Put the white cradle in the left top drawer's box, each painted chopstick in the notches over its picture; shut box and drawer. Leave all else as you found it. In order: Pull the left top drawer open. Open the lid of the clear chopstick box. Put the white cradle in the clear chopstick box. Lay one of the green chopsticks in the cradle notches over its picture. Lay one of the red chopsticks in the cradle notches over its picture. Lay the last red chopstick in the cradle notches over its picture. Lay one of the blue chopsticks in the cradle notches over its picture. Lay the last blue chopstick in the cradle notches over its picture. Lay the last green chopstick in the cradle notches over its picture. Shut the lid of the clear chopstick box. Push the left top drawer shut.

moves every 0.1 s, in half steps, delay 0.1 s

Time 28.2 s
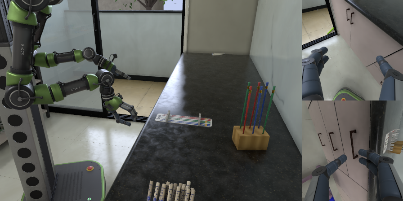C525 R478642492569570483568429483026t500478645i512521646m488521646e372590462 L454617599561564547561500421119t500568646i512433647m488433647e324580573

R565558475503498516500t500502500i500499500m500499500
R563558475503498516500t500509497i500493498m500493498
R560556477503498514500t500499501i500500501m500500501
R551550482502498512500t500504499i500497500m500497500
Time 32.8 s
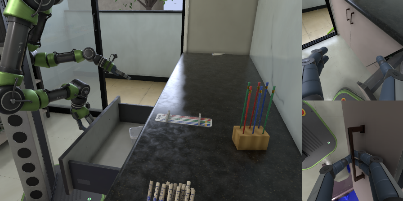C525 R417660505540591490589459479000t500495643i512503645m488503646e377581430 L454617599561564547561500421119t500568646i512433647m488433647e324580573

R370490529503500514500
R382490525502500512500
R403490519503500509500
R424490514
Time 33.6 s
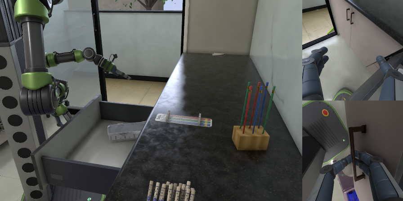C525 R390660511536593492591463479000t500495643i512504646m488504646e406582430 L454617599561564547561500421119t500568646i512433647m488433647e324580573

hold
hold
hold
R500500500500500500500
hold
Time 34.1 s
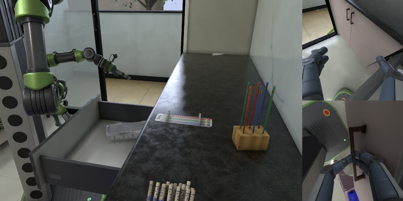C525 R390660511536593492591463479000t500495643i512504646m488504646e406582431 L454617599561564547561500421119t500568646i512433647m488433647e324580573

hold
hold
hold
R500500500500500500500
hold
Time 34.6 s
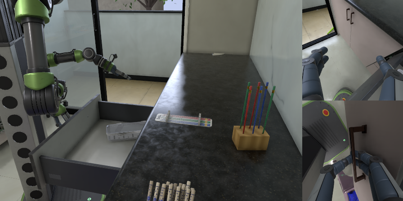C525 R390660511537593492590462480000t500496642i512503646m488503646e407583431 L454617599561564547561500421119t500568646i512433647m488433647e324580573

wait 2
Rt500516490
R497494499t500509495i500492496m500491495
R494488500503502508500t500501499i500499499m500499499
R491482499501502510500t500498500i500502500m500502500
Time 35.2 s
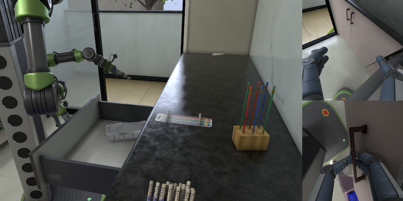C525 R390661511537593492590462480000t500496642i512503646m488503646e407583431 L454617599561564547561500421119t500568646i512433647m488433647e324580573

Rt500497500i500503500m500503500
Rt500496499i500503499m500503499
Rt500493501i500507499m500507499
Rt500482502i500515498m500515498
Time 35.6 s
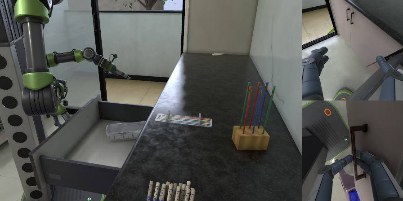C525 R389660511534594492591465479002t500491642i512510647m488510648e406582430 L454617599561564547561500421119t500568646i512433647m488433647e324580573

Rt500475503i500519497m500523497
Rt500472502i500528497m500531496
Rt500472501i500535496m500539495
Rt500472501i500544494m500547494
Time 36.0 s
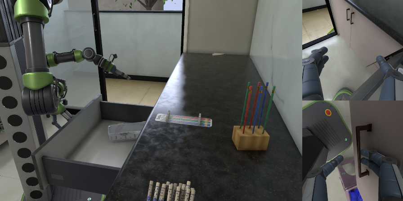C525 R389659511534594492591465479059t500460646i512536645m488537644e406582430 L454617599561564547561500421119t500568646i512433647m488433647e324580573

Rt500474500i500551490m500547491
Ri500541489m500537491
Ri500527492m500525493
Ri500515495m500516495
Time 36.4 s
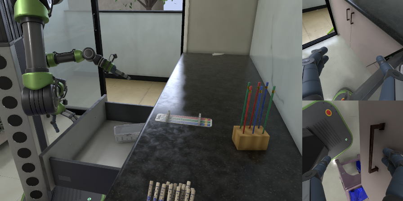C525 R389659511533594492592466479126t500434646i512586637m488585637e406582430 L454617599561564547561500421119t500568646i512433647m488433647e324580573

Ri500505500m500492506
Ri500497503m500484508
Ri500494504m500479510
R498496501i500487507
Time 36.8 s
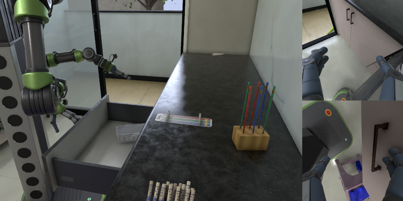C525 R389659511534594492591466479126t500434646i512585639m488573644e406582430 L454617599561564547561500421119t500568646i512433647m488433647e324580573

R492482501i500482507m500492503
R484462503i500484506
R479444505i500489503
R479428505
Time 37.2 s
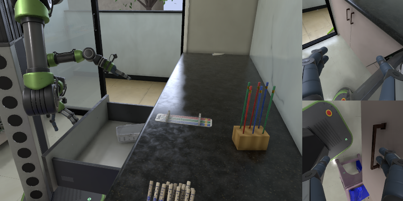C525 R387654511533594492591466479115t500434646i512567646m488566647e408582430 L454617599561564547561500421119t500568646i512433647m488433647e324580573

R482412504
R486402503
R492396501500500500500
R496402501
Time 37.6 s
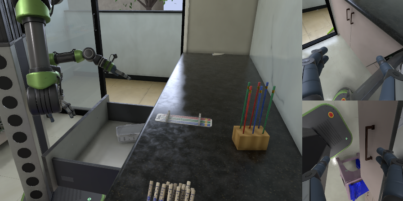C525 R385639512533594492592466479114t500434646i512565646m488566647e410582431 L454617599561564547561500421119t500568646i512433647m488433647e324580573

R500418500
R500440500
R500464500
hold
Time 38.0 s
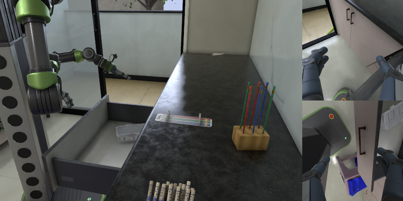C525 R385627512533594492592466479114t500434646i512565646m488566647e410583432 L454617599561564547561500421119t500568646i512433647m488433647e324580573

hold
hold
hold
B501501497
B505503486
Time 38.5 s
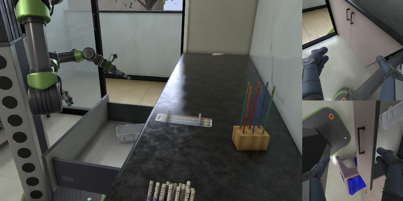C525 R385627512533594492592466479114t500434646i512565646m488566647e409583432 L454617599561564547561500421119t500568646i512433647m488433647e324580573

B510508468
B516512451
B520515440
B522515435
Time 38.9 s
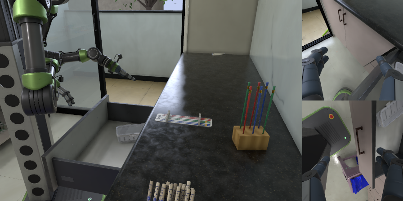C525 R388627514532594488588466467114t500434646i512565646m488566647e403583432 L467617592566564539551500414119t500568646i512433647m488433647e336580583

B521515437
B518512446
B513509461
B506504480
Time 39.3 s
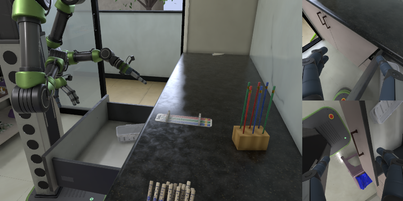C525 R393627518530594483582466454114t500434646i512565646m488566647e394583434 L484618582571565528537500407119t500569646i512433647m488433647e352580593

hold
hold
hold
hold
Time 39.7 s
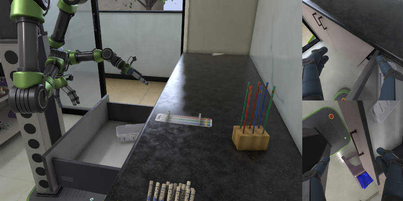C525 R393627517530594483581466453114t500434646i512565646m488566647e394583434 L484617581572564527536500407119t500569646i512433647m488433647e353580594

hold
R514498499507510500500 L495508486496502505500t500502500i500498500m500498500
R528496497517520500500 L485516466491506512500
R549494496528536497500 L471526437484512519500t500501500i500499500m500499500
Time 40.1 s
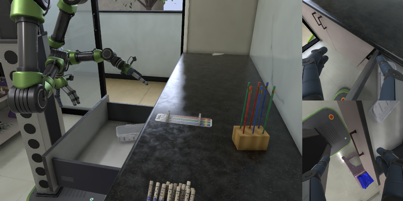C525 R395627518529595485579467449114t500434646i512565646m488566647e392582432 L484618579570566525535499406122t500570646i512431646m488431646e353580595

R566492496536548496500 L462536414478516528500
R582492497541558492500 L451546392476520535500
R592500497543564488500 L443554378475524543500
R599520497541566485500 L437558370475524548500
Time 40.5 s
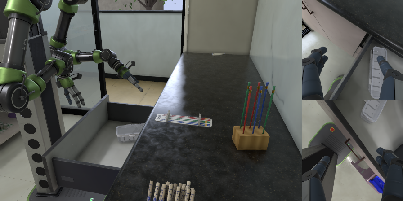C525 R407626517529596496559479422114t500434646i512565646m488566647e376575424 L476625563559580510526493404122t500570646i512431646m488431646e357582602

R601546495540566483500 L435560367478524551500
R598584498537558480500 L435564367481520556500
R590616501534548475500 L435570371484518559500
R576636506529534472500 L439572383488512558500
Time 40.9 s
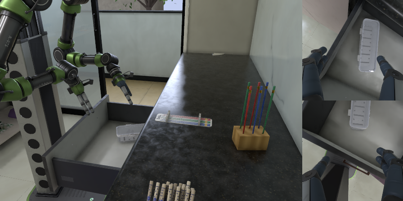C525 R422637518538592505528494404114t500434646i512565646m488565647e358571427 L465636541534594495517488402122t500570646i512431646m488431646e370586605

R563636508520520470500 L447572397490508554500
R554638500507514472500t500509503 L458562419493504548500
R504500502500500500500t500513505 L507496510500500497500
R505500504500500500500t500515505
